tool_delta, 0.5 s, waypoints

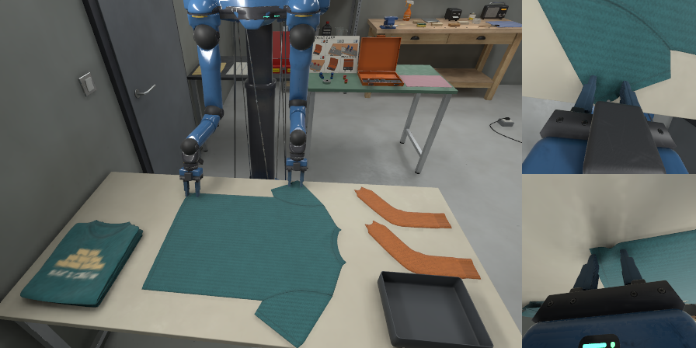R -343 889 995, -4 94 -34, 99 1 -11, 40. L 141 889 1050, -4 94 -35, -99 0 11, 45. Base. Camera 907, -2 62 79, 100 3 0

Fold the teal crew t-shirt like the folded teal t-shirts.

R501505503499500501480 L499500503501499500480 B500500500
